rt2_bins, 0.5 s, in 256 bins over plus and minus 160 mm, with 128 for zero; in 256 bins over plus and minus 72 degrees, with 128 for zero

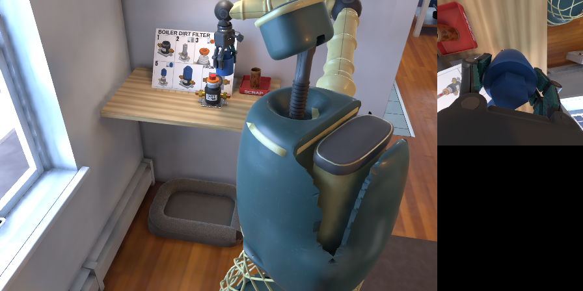R 690 -365 228, -1 0 -100, -10 99 0, 78. Base. Camera -448 789 987, 57 -56 -60, -70 -71 0

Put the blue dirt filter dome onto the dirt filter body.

0 172 140 124 128 128 168 99 128 128 128
